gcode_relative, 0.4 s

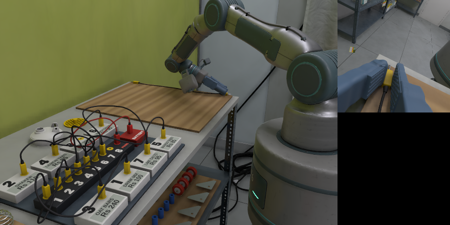R 183 -527 889, -84 30 -45, 28 95 11, 11. Base. Camera 395 750 1283, 2 -93 -36, -100 -2 0

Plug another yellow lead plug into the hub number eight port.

G91 G1 X2.0 Y1.6 Z11.3 A-0.4 B-0.4 C0.5 S0.4
